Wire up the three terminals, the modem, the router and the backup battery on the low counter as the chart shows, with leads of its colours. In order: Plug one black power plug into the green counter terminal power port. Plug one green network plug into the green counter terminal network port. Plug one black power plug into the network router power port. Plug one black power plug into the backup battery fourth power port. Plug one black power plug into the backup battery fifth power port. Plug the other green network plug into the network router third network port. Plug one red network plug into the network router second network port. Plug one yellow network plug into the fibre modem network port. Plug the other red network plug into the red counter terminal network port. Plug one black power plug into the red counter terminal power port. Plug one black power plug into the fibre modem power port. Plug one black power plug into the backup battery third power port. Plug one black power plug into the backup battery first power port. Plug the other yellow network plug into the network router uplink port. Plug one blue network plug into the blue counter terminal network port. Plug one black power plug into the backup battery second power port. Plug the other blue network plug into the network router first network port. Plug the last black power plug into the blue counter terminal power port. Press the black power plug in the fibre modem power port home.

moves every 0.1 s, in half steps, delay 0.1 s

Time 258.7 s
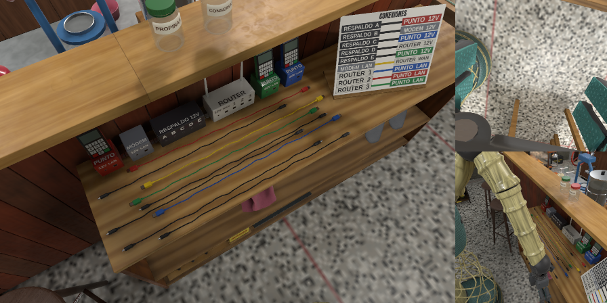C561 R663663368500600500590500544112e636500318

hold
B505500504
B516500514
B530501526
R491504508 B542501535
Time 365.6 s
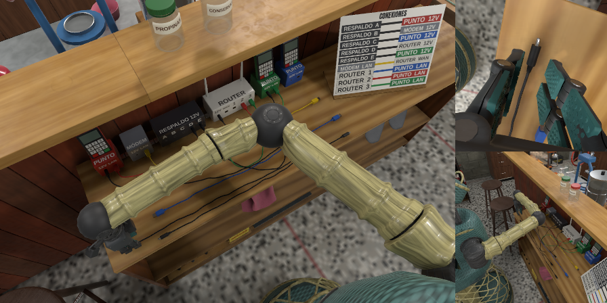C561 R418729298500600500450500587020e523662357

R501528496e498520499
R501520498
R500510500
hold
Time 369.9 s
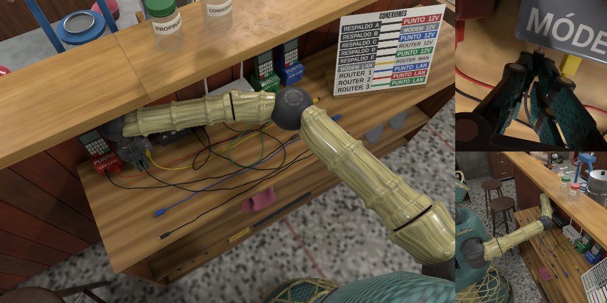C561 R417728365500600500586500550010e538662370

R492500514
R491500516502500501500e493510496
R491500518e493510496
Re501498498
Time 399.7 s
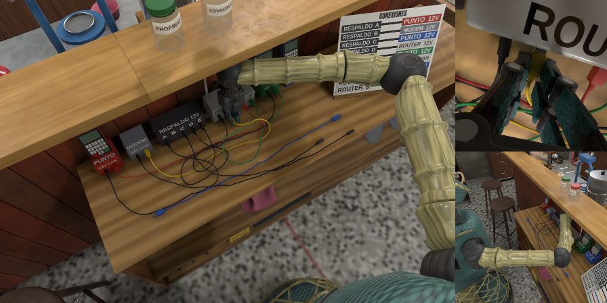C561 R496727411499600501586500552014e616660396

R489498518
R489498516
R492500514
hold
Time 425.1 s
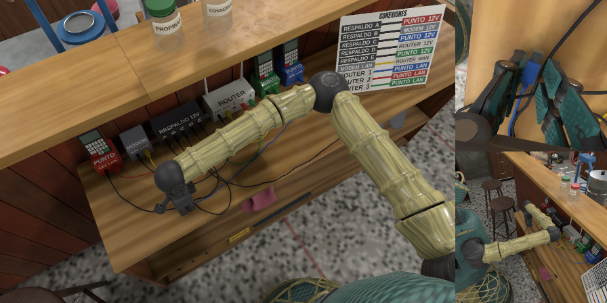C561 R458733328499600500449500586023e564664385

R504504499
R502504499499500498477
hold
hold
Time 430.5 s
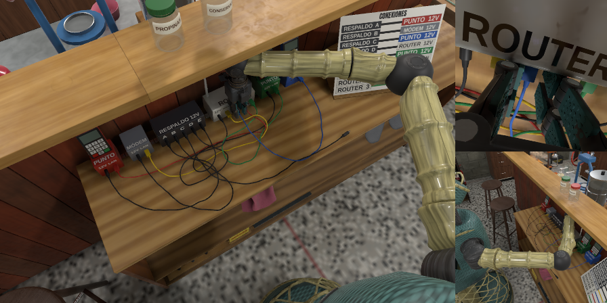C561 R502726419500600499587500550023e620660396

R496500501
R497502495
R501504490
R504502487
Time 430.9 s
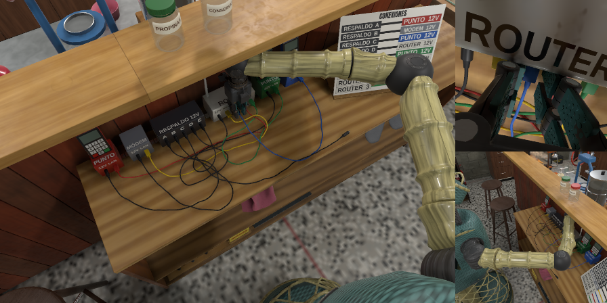C561 R501727419500600500587500550021e620660396

R505500489
hold
R501500498
R500498500500500500479
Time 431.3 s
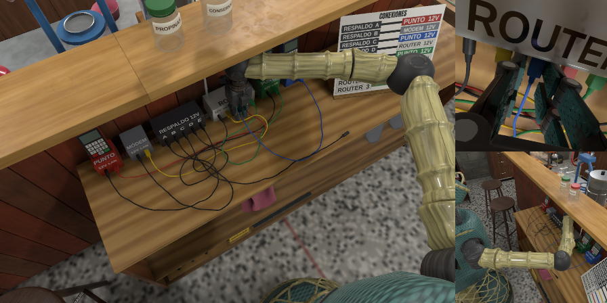C561 R502727417500600500587500550021e621660396

hold
hold
hold
hold
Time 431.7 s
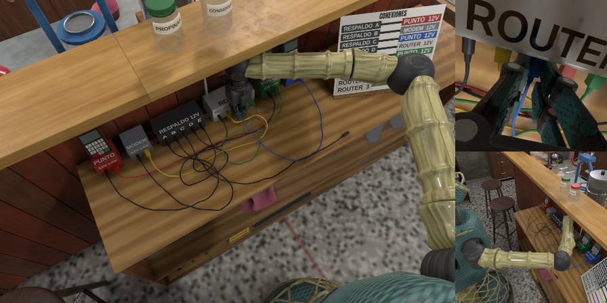C561 R502727417500600500587500550014e621660396

hold
R497500503
R493500508e494506500
R492500512e489506501
R491500516e489502501
Re496504501
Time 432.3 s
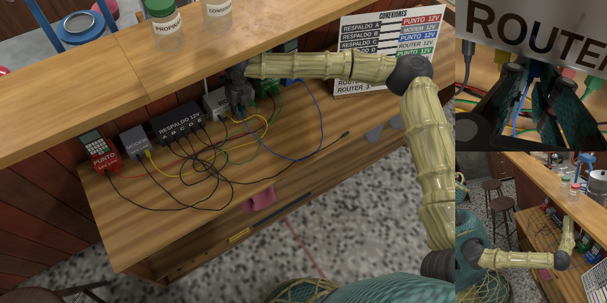C561 R502727418501600499587500550014e620661396

hold
hold
hold
R497502503
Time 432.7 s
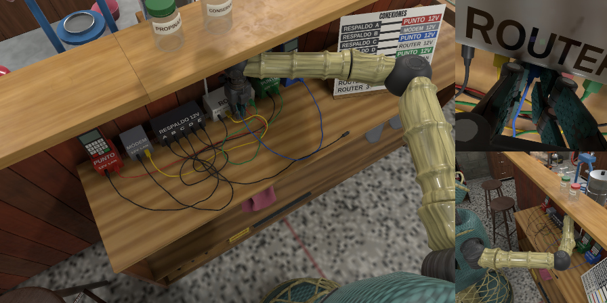C561 R502727418501600499586500550014e619661396

R501502496
hold
R501500496
hold
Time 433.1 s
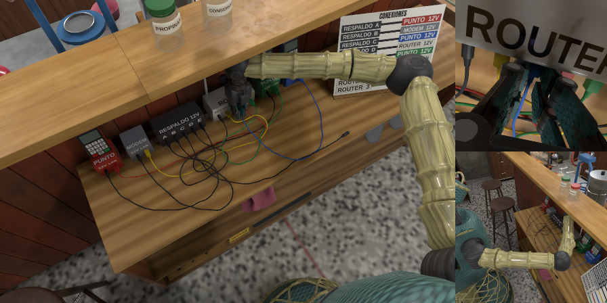C561 R502727418500600500587500550014e620661396

hold
R499500498499500498510
R499500498499500498509
R501500498500500500500
R501496498
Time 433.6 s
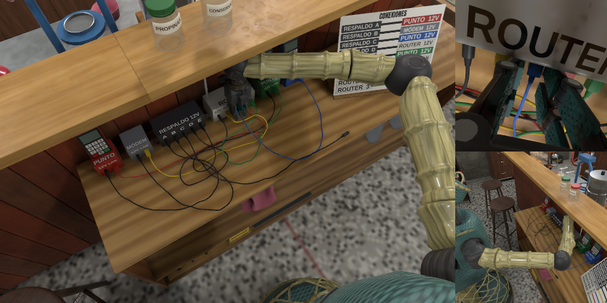C561 R502727418501600500587500550023e620661396

R503484497
R508472488500502500500
R527474466500508500500
R549484446500516500519e556494495
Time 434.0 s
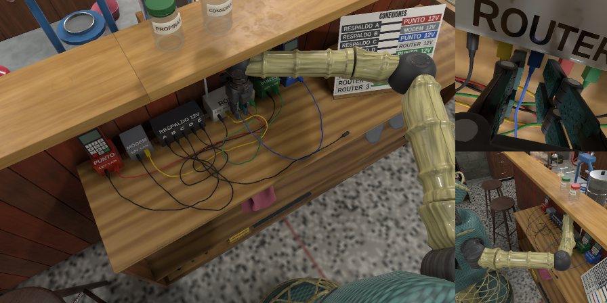C561 R503723416500600500587500549023e621659396

R569490435500526500500e579500492
R584486435500536500500e587498488
R595476444498546499500e601492482
R604470457498554499500e603490476
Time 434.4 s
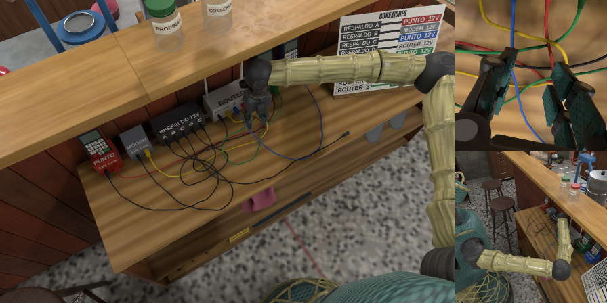C561 R520720402500600501596500528042e637658394

R608472471498556499500e605492470
R612478481498556499500e606500464
R615488490499554498500e610508459
R616494494499552498500e610508453
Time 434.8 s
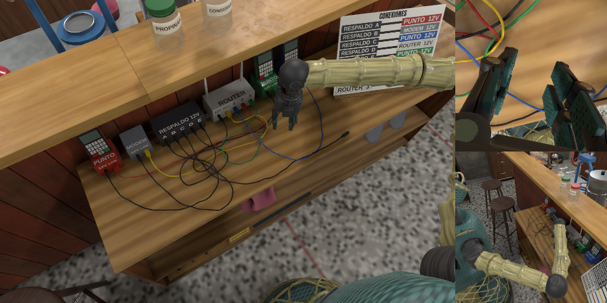C561 R544715397499600501599501486042e661657388

R616500496498550499500e607512446
R616504496498550499500e605518441
R614512496499550498500e601524438
R610520493499548498500
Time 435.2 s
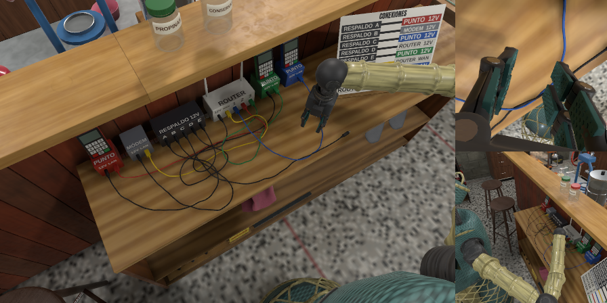C561 R569716396499600500587501450042e686660376

R598528491499544498500
R584528491501538498500
R567524492501532498500
R554520493500524500500
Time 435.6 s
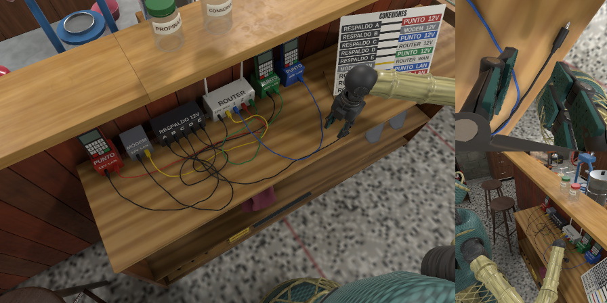C561 R590722395500600500567500426042e704664362

R539516495500518500500
R526510497501512498500
R511504499
R502500499
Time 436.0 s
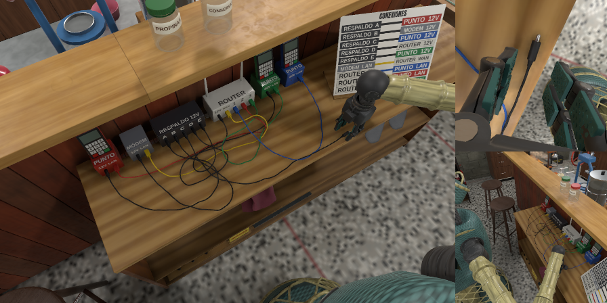C561 R598725394500600500557500418042e712666355

hold
hold
R498510501500500500478
R497524503
R499534504
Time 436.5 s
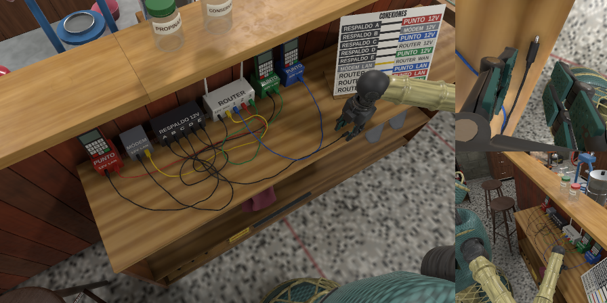C561 R598726394500600500557500418039e712666355

R499536502
R498528499
R498518499
R500508500
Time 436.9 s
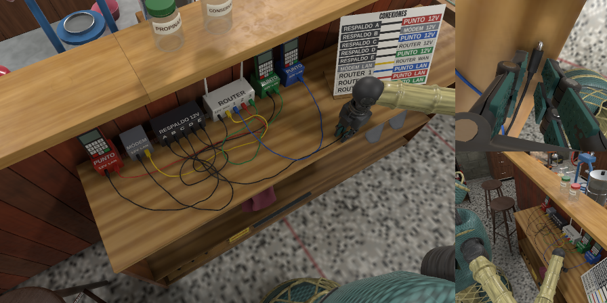C561 R598733395500600500557500418020e711667356

hold
hold
R498500499500500500480
hold
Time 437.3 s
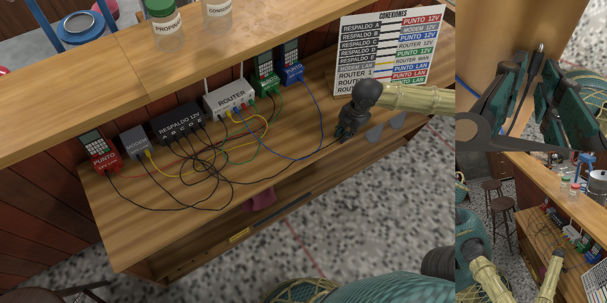C561 R598734395500600500557500418020e711667355

hold
R501498498
hold
hold
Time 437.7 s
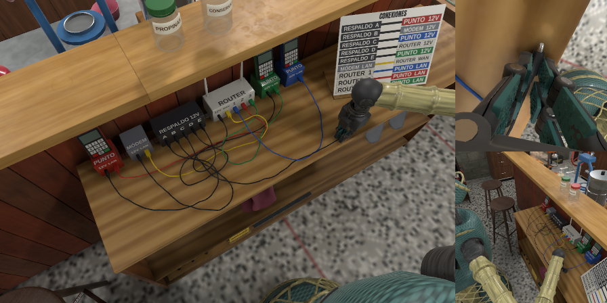C561 R598734395500600500557500418011e711667356

hold
R498482501
R494464505500496500500
R484448520500480500500
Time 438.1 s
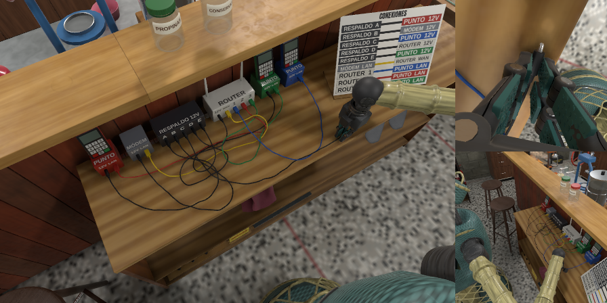C561 R597732395500600500558500418011e711667355

R472442540498464499500
R457440560498450499500
R450444571500440500500
R447460574502436501500e441488552
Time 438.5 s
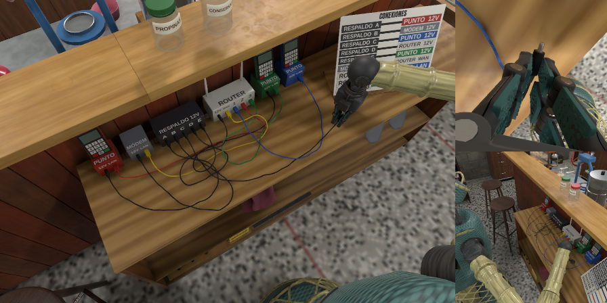C561 R590719406500600499580499440011e705664362

R449480575502436501500
R453500568502434501500
R460510559502434501500
R467518549502436501500
